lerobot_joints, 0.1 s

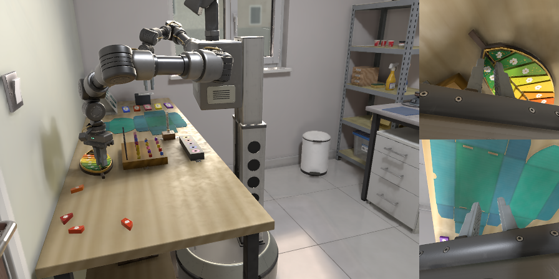R joints 141 63 -131 135 -80 19 -149, 365 -409 214, 0 0 -100, 83 56 0, 29. L joints 99 31 -119 97 -65 5 31, 535 262 46, 0 0 -100, 83 -56 0, 18. Torso joints 703. Base. Camera 261 1428 515, -12 -94 -33, -99 14 -3
{"right_j1.pos": 141.2, "right_j2.pos": 63.4, "right_j3.pos": -131.1, "right_j4.pos": 134.6, "right_j5.pos": -79.8, "right_j6.pos": 18.9, "right_j7.pos": -148.7, "right_grip.pos": 27, "left_j1.pos": 99.0, "left_j2.pos": 31.5, "left_j3.pos": -118.7, "left_j4.pos": 97.4, "left_j5.pos": -65.3, "left_j6.pos": 4.7, "left_j7.pos": 30.6, "left_grip.pos": 17, "t1.pos": 702.6, "forward.pos": 0.0, "left.pos": 0.0, "turn_left.pos": 0.0}

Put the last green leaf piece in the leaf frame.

{"right_j1.pos": 141.2, "right_j2.pos": 63.4, "right_j3.pos": -131.1, "right_j4.pos": 134.6, "right_j5.pos": -79.8, "right_j6.pos": 18.9, "right_j7.pos": -148.7, "right_grip.pos": 27, "left_j1.pos": 98.3, "left_j2.pos": 31.4, "left_j3.pos": -118.9, "left_j4.pos": 97.0, "left_j5.pos": -64.8, "left_j6.pos": 4.2, "left_j7.pos": 30.4, "left_grip.pos": 0, "t1.pos": 702.6, "forward.pos": 0.0, "left.pos": 0.0, "turn_left.pos": 0.0}
